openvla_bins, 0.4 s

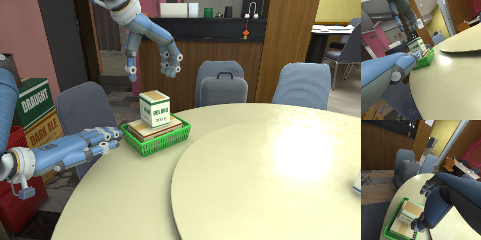R -112 -176 830, -7 84 54, 80 -28 54, 113, tips 26 5 198, 37 144 200, 7 144 199, -22 144 193. L -283 183 752, 29 65 70, -38 75 -54, 46, tips 92 -165 119, 47 -229 154, 8 -245 162, -31 -231 155. Camera 515, 0 -90 -44

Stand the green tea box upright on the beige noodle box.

127 123 124 128 128 128 187 128 128 128 128 128 128 128 128 128 128 128 128 128 128 128 128 128 128 75 128 128 128 128 128 128 128 128 128 128 128 128
